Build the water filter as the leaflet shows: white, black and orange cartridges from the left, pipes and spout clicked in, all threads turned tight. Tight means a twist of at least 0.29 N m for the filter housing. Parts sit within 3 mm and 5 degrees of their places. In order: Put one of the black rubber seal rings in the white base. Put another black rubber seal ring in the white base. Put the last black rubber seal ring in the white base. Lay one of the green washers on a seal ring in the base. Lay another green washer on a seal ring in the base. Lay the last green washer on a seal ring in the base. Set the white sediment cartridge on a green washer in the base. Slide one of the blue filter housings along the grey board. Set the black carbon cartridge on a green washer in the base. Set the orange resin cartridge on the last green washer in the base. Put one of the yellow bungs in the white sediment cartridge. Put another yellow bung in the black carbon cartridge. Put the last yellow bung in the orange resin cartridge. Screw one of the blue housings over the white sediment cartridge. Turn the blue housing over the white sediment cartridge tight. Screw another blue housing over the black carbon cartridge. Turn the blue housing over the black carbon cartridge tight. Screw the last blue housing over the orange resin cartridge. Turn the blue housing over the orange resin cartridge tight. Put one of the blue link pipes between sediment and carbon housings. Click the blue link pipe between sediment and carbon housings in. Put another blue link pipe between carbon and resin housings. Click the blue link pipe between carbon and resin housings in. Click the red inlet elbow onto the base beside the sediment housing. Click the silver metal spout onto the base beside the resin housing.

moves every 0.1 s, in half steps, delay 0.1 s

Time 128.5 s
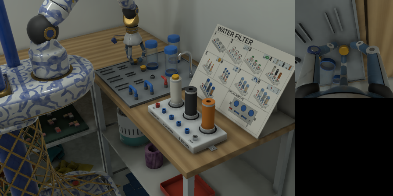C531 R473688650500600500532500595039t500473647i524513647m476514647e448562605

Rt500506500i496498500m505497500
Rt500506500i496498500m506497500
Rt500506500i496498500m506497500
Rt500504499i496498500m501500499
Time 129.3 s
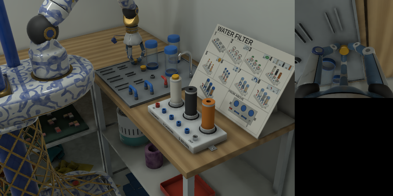C531 R473687650500600500532500595025t500481647i517510647m481511647e448562605

R500490500
R500472500i491495496m512492495
R500448500
R500426500
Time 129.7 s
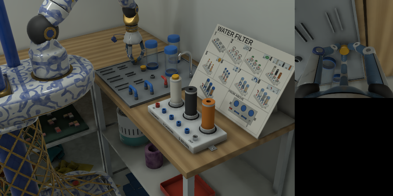C531 R473685650500600500532500595023t500482647i517509646m483511647e448560605

R502410496i490495495m512491494
R506400489t500511495i488494494m513490493
R514404471500498500500t500512495i487494493m515489492
R526418445i486493493
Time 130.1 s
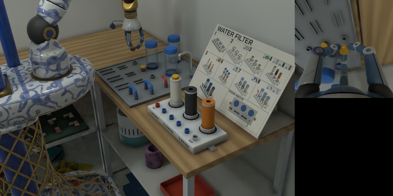C531 R474667649500600500532500595023t500482647i517510646m482510647e442550597

R534436424
R540454410
R543468405i487493494
R544474402
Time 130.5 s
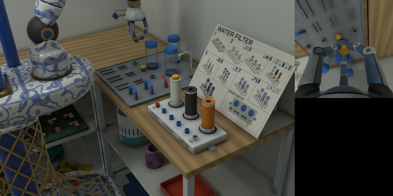C531 R480652634501600501531499595022t500482647i516510646m482510647e439541584

R544474402t500510495i489494495m513491493
R544474402t500509496i491495496m511492494
R544476402t500510496i490495495m513491494
R544478402t500509496i491495495m512491494
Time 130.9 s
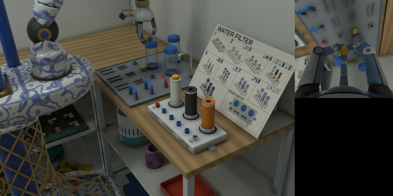C531 R490646612500600501531499595022t500482647i517510646m482510647e437537573

R544480402
R544482402i491495496
R545486400
R544490399
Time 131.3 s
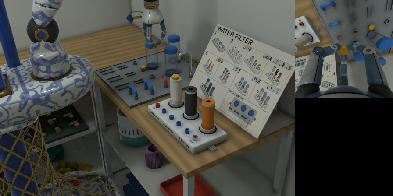C531 R499642591500600501531499595023t500482647i517510646m482510647e437535564

R544496399
R544502399
R544506399
R545506400
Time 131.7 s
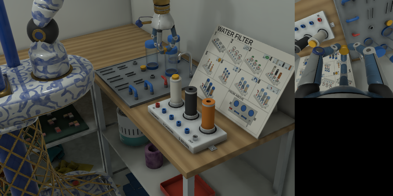C531 R508641570499600501531500595023t500482647i517510646m482510647e440537557

R545506400
R544506399
R544506399t500510496i490494495m513491493
R542508400t500511495i488493494m515490492
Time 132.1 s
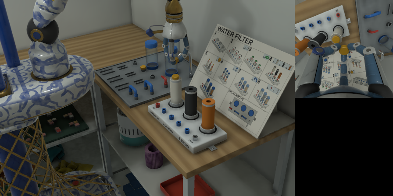C531 R518642548499600500531500595023t500482647i517510646m482510647e447541549

R540510407t500512494i487493493m516489491
R537510416t500512495
R529512434
R518516457
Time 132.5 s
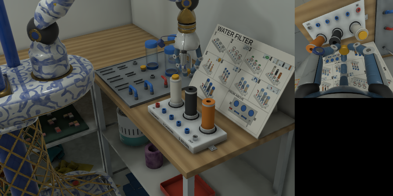C531 R526644528499600500531500595022t500482647i516510646m482510647e454549541

R508512479t500510495i490494495m513490493
Rt500509496i491495496m512491494
Ri492495496m511492494
R500500500499500499500m512492494
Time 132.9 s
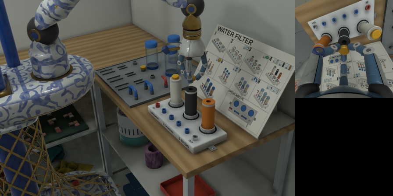C531 R529647522499600500531500595022t500482647i516510646m482510647e457552538

R500500500
hold
hold
R499514501
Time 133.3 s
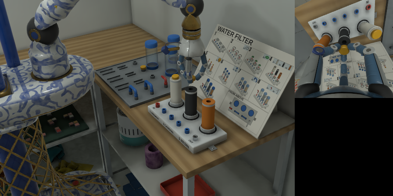C531 R529647522500600499531501595023t500482647i517510646m482510647e456552538

R499528501
R497532500
R497528500
R499520501
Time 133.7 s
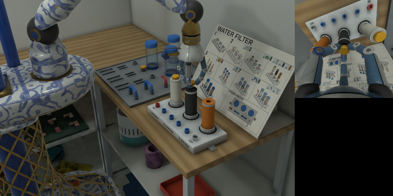C531 R528652522500600500531501595023t500482647i517510646m482510647e458553538

R500516500
hold
hold
hold
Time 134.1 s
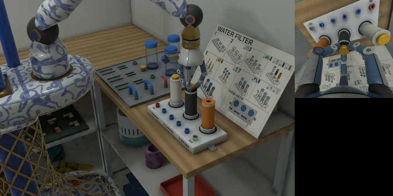C531 R528655522500600499531501595023t500482647i517510646m482510647e459554537

Rt500507498i494497498m509493496
R500498500t500502499i498499499m503498499
Rt500499500i501500500m499500500
Ri501501500m499501500
Rt500498500i502501500m498501500
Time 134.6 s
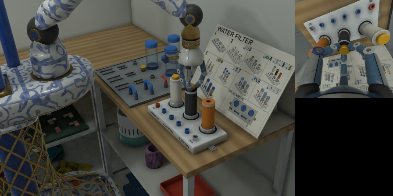C531 R528655522500600499531501595025t500481647i518510646m481511648e459554537

Rt500498500i502501500
Rt500493500i505503500m496502500
Rt500493499i505503500m496503499
Rm497502499
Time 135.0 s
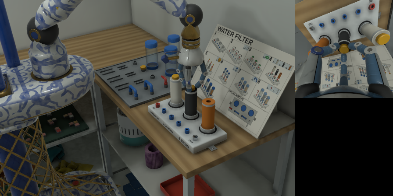C531 R528655522500600499531501595030t500478647i520512646m479512648e459554537

hold
R500494503
R498472507499502499500
R491452516500506497500
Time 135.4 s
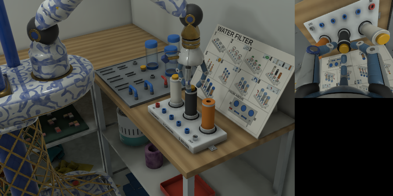C531 R528654522500600499531501595039t500472646i524514646m476514647e458554537

R473456545503510497500
R458476576504512499500
R445500592504514499500
R441516593504516496500
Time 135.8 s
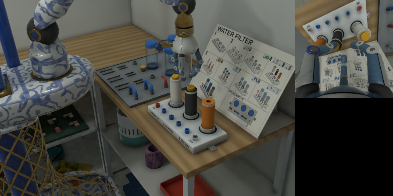C531 R523647531502600501537499593039t500472646i524514646m476514647e452546542

R440522592504516496500
R441524593506516497500
R441526593506516497500
R443526592504514499500
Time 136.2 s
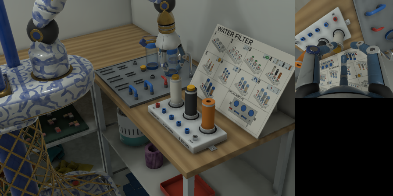C531 R511651551506600503548494588039t500472646i524514646m476514647e443539551

R445526595504514499500
R451526598506514497500
R458526600506514497500
R462526601506514497500
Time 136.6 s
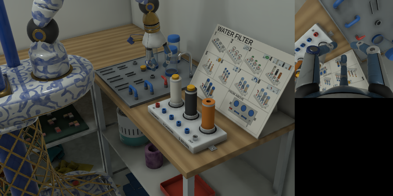C531 R499657572509599506557490582039t500472646i524514646m476514647e439536559

R467528604506514497500
R472528606507514499500
R474526606507514499500
R476526605506514497500
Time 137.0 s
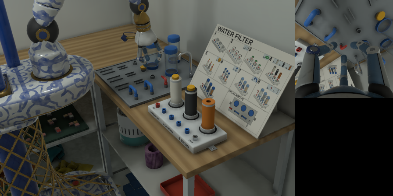C531 R492663594511599508565486574039t500472646i524514646m476514647e440537570

R476528605507516496500
R476528605507516496500
R478528595506514497500
R481528581506512497500
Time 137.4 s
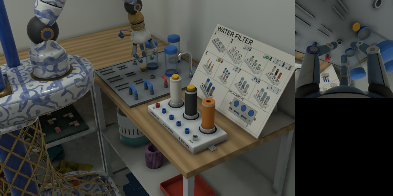C531 R487669617514598511573482566039t500472646i524514646m476514647e440542584

R487526555
R493522531
R497512511
hold
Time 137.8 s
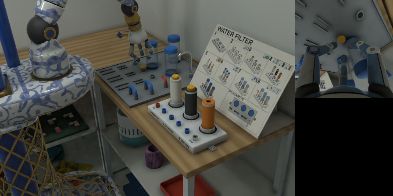C531 R484675630516598512577480561039t500472646i524514646m476514647e439546594

R500500500
hold
hold
hold
R499518499
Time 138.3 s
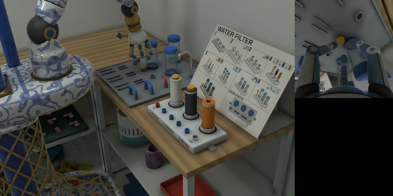C531 R484675631516598513576479561039t500472646i524514646m476514647e440547595

R497538500
R499546501
R499544501
R497536500
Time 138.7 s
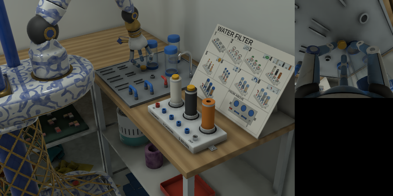C531 R484683631516598513576480561039t500472646i524514646m476514647e443550597

R499524499
R500512500
hold
hold
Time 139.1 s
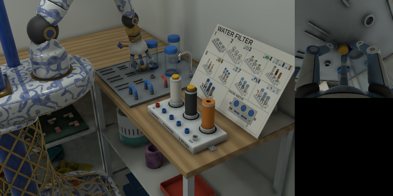C531 R484688631516598513576479561039t500472646i524514646m476514647e445554600

hold
Rt500504500i496498500m505497500
hold
Rt500504500
Rt500504500i496498500m505497499
Rt500504500i496498500m505497499
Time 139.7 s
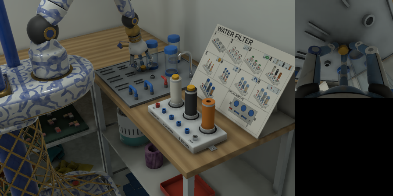C531 R484688631516598513576479561031t500476646i521512646m480511647e445554600

Rt500504500i496498500m504497500
Rt500499500i496498500m499500500
Ri496497500m499500500
Rt500503499i497498499m505497498
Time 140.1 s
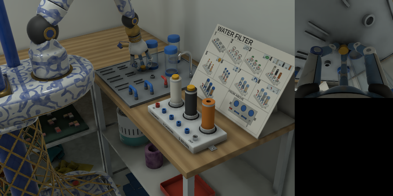C531 R484688631516598513576479561026t500478647i517510647m482511647e445554600

Rt500509497i494496496m511494495
Rt500510497i493495496m513493495
Ri492495496m511493495
R500490500
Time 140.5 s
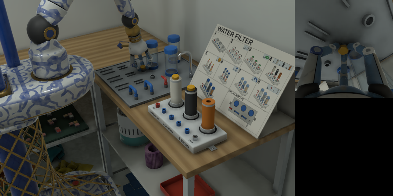C531 R484688631516598513576479561024t500479646i516509646m483510647e445554600

R500472500
R500450500m509493495
R500428500500498500500
R506416489
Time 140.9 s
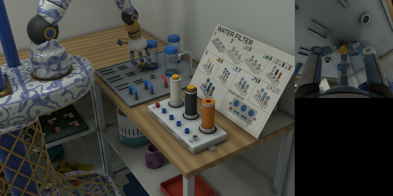C531 R484682631516598513576479561023t500479647i516509646m484510647e443550597

R516414467499496499500t500510496i490495495m511492494
R527428441500494500500t500511495i488494494m512491493
R536448420499494501500t500512495m513491493
R542464409499496501500i488493494
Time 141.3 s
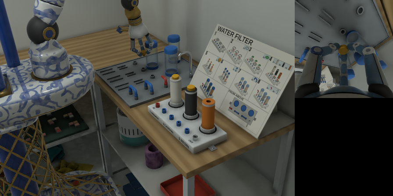C531 R487665624517598514574479563023t500479647i516509646m484510646e436540586

R542468406500496500500
R543468405500496500500t500510496i490494495m511492494
R543470405499496501500t500508497i493496497m509493496
R543470405499496501500t500509496i491495496m510492495
